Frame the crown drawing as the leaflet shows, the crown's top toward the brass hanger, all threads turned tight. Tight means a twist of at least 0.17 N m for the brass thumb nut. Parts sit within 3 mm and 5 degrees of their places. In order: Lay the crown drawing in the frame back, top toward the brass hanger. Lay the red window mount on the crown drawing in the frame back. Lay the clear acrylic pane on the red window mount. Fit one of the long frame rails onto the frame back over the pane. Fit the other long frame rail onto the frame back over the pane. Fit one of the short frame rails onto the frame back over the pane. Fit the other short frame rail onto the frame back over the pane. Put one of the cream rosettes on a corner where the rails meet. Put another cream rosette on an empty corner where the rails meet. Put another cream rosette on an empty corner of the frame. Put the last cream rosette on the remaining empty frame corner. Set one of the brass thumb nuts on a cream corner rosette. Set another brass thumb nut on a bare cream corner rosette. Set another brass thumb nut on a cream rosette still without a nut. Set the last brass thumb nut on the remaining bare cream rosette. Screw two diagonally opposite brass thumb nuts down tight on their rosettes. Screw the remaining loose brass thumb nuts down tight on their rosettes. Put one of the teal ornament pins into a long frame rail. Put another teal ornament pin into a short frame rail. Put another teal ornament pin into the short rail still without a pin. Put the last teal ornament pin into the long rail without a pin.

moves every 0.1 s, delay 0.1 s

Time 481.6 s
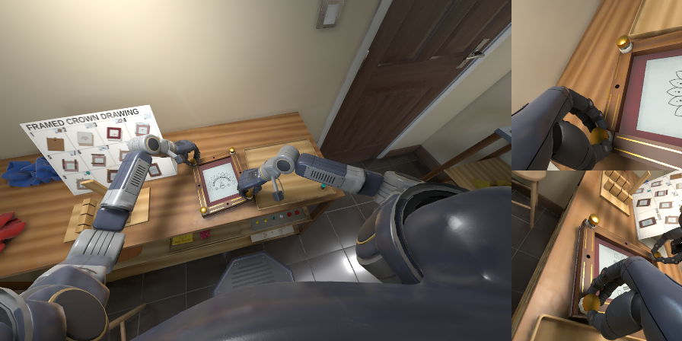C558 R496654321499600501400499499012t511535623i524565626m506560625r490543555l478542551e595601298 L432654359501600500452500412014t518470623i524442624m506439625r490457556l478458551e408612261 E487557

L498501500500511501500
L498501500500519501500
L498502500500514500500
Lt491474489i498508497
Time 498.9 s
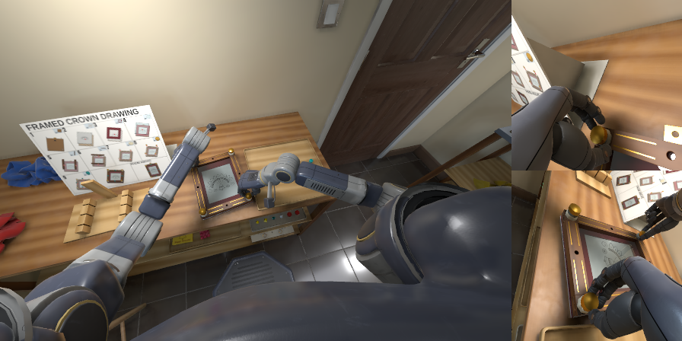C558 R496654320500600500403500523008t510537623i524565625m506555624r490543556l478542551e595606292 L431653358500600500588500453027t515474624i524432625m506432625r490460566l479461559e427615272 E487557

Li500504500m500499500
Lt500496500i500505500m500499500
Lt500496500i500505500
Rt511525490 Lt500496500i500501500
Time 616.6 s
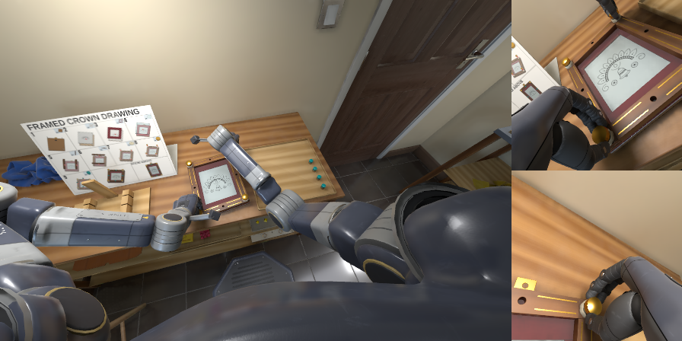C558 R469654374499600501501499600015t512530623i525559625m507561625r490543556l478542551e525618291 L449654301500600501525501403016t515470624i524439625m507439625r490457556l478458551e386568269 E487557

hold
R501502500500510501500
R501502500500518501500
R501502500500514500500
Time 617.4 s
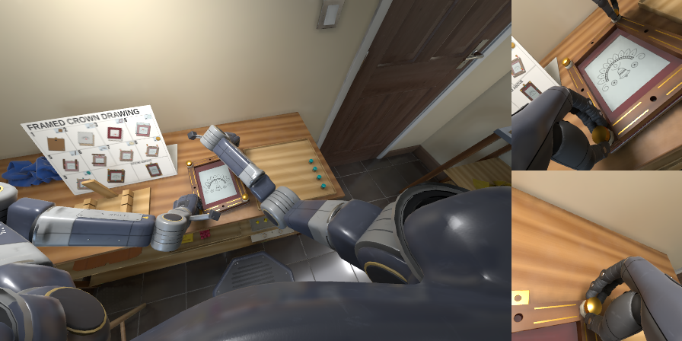C558 R470654374499600501520499598015t513530624i525559625m507561624r490543556l478542551e521615292 L449654301500600501525501403016t515470624i524439625m507439625r490457556l478458551e386568269 E487557

R501502500499518500500
R500502500499514500500 Lt504472489i498513495
Rt513530488
hold
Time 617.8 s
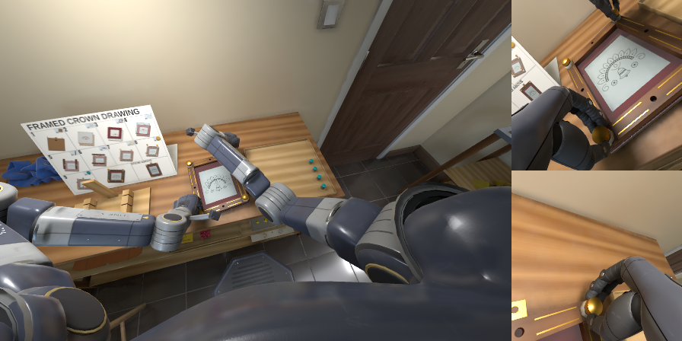C558 R469654374499600501536500593015t510530623i525559625m507562625r490543556l478542551e517612294 L449654301500600501525501403016t515470624i524439625m507439625r490457556l478458551e387568269 E487557

Rt515530488m499486494
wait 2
R502502500500507501500
R502502500500512501500t516530487
R501502500500509500500
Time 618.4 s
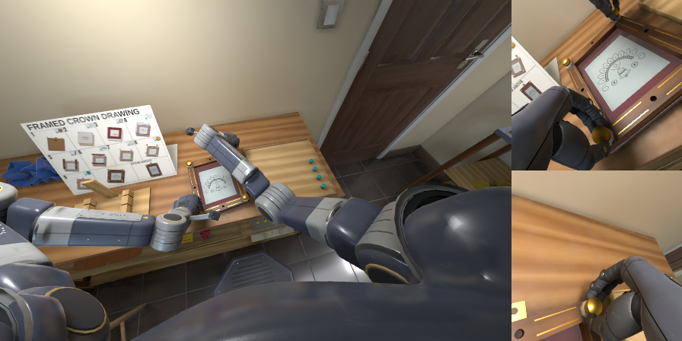C558 R469654374499600501539500592015t510530623i525559625m507562625r490543556l478542551e516611294 L449654301500600501525501403016t515470624i524439625m507439625r490457556l478458551e386568269 E487557

hold
hold
R502502500499506500500
R503502498499510500500t494520492m499487494
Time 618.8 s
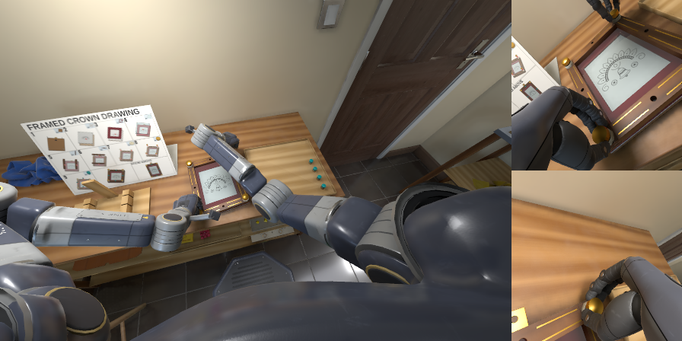C558 R469654374499600502546499589008t525537622i524556624m507562625r490543556l478542551e515609295 L449654301500600500525500403016t516470624i524439625m507440625r490457556l478458551e387568269 E487557

R502501495499507500500t490508498i498489496m499488495
R502501494499503500500
R502502494t491509497i498488496m499488495
Rt491510496i497487495m499487494
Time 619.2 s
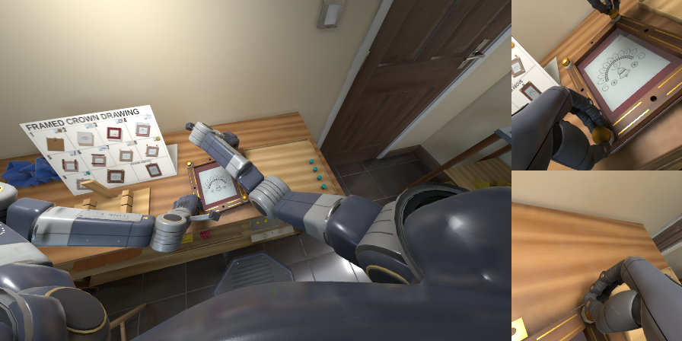C558 R470654375499600501554499584000t528550618i524555624m507559624r490543556l478542551e513607296 L449654300500600500525500403016t516470624i524439625m507440625r490457556l478458551e387568269 E487557

Rm499486495
Ri497486494m498486494
R501502494t491508497i498486495m498487495
R501495494t490505499i498488496m499489495
R501488494t490502500i498489496m500490496 Lt504471488i497511496
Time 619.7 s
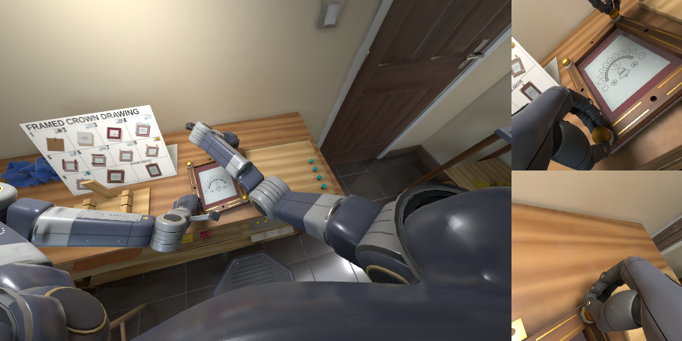C558 R470654375499600502554499584000t528550618i523555625m505558625r490543556l478542551e513607296 L449654300500600500525500403016t515470624i524439625m507440625r490457556l478458551e386568268 E487557

R500486495t489501500i498490496m500490496
R499487495500497500500t493500501i499490497m499490496
R499493497500480500500t492495502i500496498m500497498r500499502l500499501
R501499499500463500500t491483504i500508500m501514503r500499503l501499503
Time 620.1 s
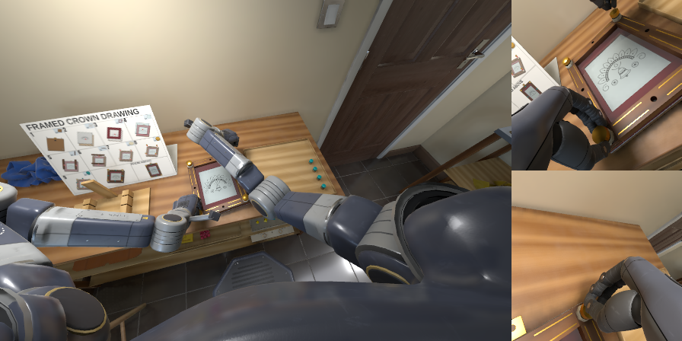C558 R470650374499600501554500584000t525548619i523555626m506552623r490543556l478542551e513607295 L449654300500600500525500403016t516470624i523439625m507440625r490457556l478458551e386568269 E487557

R502500500500454500500t490476504i501516500m501521503r500498508l501497506
R502499500500452500500t495479503i501516500m501518502r500499505l501498507
R502499500501453500500t498487501i500510500
R501500499501453500500r500500502 L501502500500500500500
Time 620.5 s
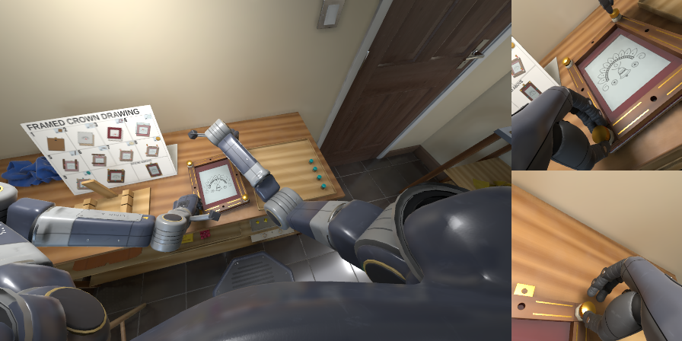C558 R469649374499600500493500600026t516527624i524568626m506568625r490541562l479539556e525617292 L449654301500600500524500403016t516470624i523438625m507439625r490457556l478458551e386568269 E487557

R501500499501452500500l500500502
R501499500501455500500r500500502l500500501
R502499501501472500500
Rr500499501
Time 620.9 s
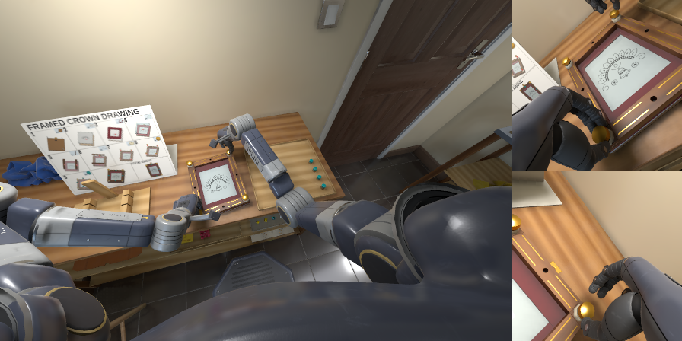C558 R469649374499600501431499572035t515522624i524571625m507572625r490541564l479539560e532618295 L449654301500600501524501403016t516470624i523438625m507440625r490457556l478458551e386568269 E487557

Rr500499501
hold
R501501499499500500500
R502506498
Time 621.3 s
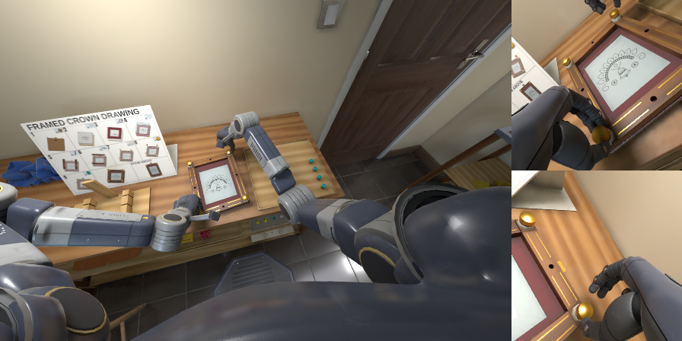C558 R470649374499600501425498566035t515521624i524571625m507572625r490540566l479539560e533618296 L449654301500600501524501403016t516470624i523438625m507440625r490457556l478458551e386568269 E487557

R503511497498500499500
R503513498
R501510499
hold
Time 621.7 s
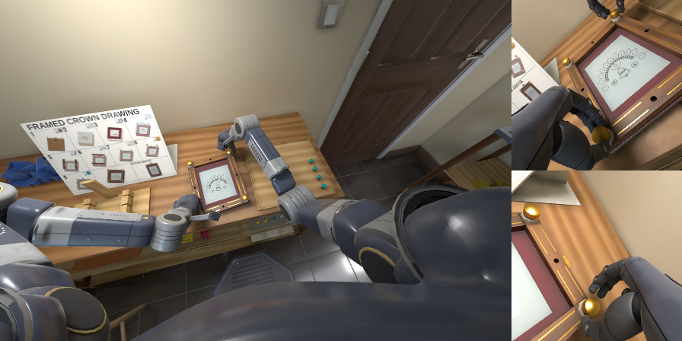C558 R470653373500600499425501566035t515521624i524571625m507572625r490540566l479539560e533618296 L449654301500600501524501403016t516470624i523438625m507440625r490457556l478458551e386568269 E487557

R501501499
hold
Rt500505500i500495500m500495500
hold
Ri500495500m500495500
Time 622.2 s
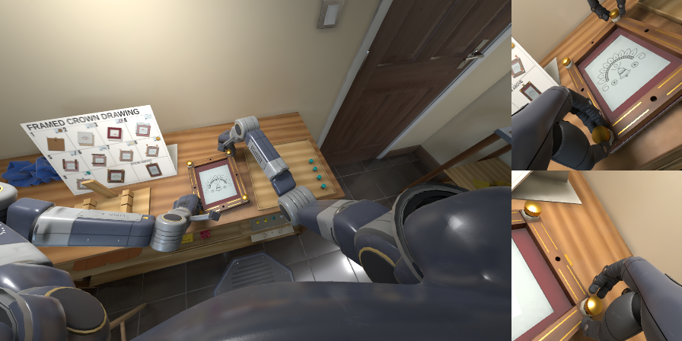C558 R470654373500600499425501566031t515524624i524569626m507570625r490540566l479539560e533618295 L449654301500600501524501403016t516470624i523438625m507440625r490457556l478458551e386568269 E487557

Rt500504500i500495500m500495500
Rt500503500i500495500m500495500 Lt502471488i499512496
Rt500504500i500495500m500495500
Rt500504500i500494500m500499500
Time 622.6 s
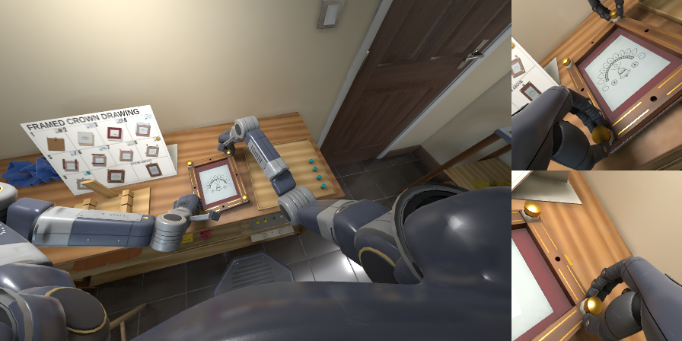C558 R470654373500600499425501566021t515528624i524563626m507565626r490540566l479539560e533618295 L449654301500600501524501403016t515470624i524439625m507440625r490457556l478458551e386568269 E487557

Rt500501499i500498499m499498499
Rt500505498i499497498m499496498r500500499l500500499
Rt501509498i499496498m499494498r500500497l501500497
Rt501507499m500496499
Rr500500497
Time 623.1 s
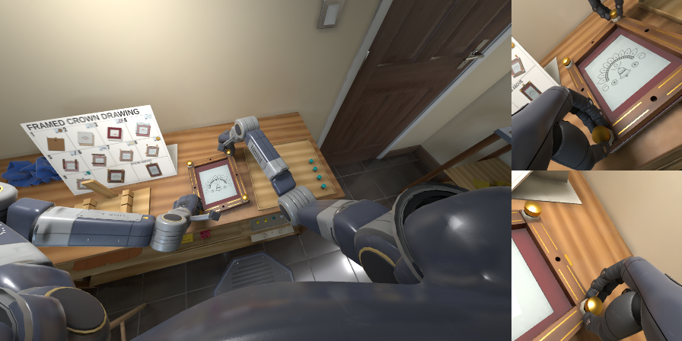C558 R470654373500600499425501566018t515529624i524562625m506563625r490540564l479539558e533618295 L449654301500600501524500403016t515470624i525439625m507440625r490457556l478458551e386568269 E487557

Rm500496498r500500497l501501497
Rt500507498
Rr500500497
Rt501513496i499493498m500493497r500500497l500500498
R501498500t502521493i498489497m500489496r500501498
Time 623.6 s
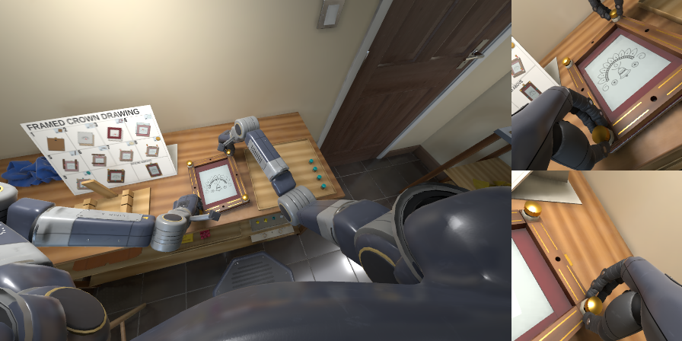C558 R470654373500600499425501566018t515530624i524562625m506563625r490540560l479540554e533618295 L449654301500600501524501403016t515470624i525439625m507440625r490457556l478458551e386568269 E487557

Rt502523492i498488496m500488495r500501498l500500498
Rt503524492i498487496m499487495l500501498
Rt503525491i498487495m499487495r499501498
Ri497487495
R501500500t503526490i497487495m500487494r499501499l500501499
R501502500r500501499
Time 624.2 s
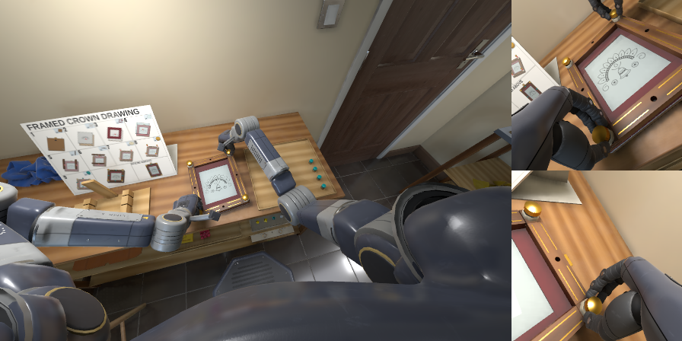C558 R470654373500600499424501566016t515530624i524560625m506562625r490542557l479541551e533618295 L449654301500600501524500403016t515470624i525439625m507440625r490457556l478458551e386568269 E487557

R501502500t504528489i497486495m499486494
Rr500501499 Lt504471489i497511497
hold
R501502500
hold
R501502500500505500500
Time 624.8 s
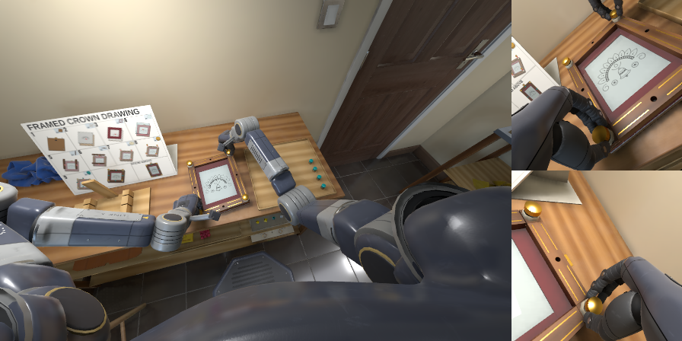C558 R470654373500600499424500565016t514530624i523560625m506562625r490543556l478541551e533618296 L449654301500600501524501403016t515470624i524439625m507440625r490457556l478458551e386568269 E487557

R501502500500515500500
R501502500500522500500
R502502500500524500500
R503502501500519500500
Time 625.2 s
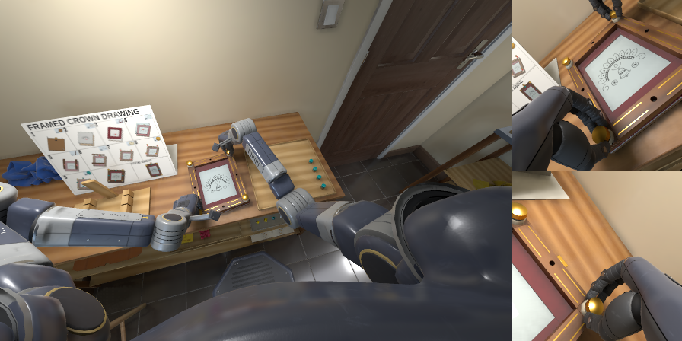C558 R470654373499600499438500578015t514530624i523559625m506562625r490543556l478541551e532619293 L449654301500600501524501403016t516470624i524439625m507440625r490457556l478458551e386568269 E487557

Rt506529488i498489496m500485493
hold
hold
R504501501500491499500
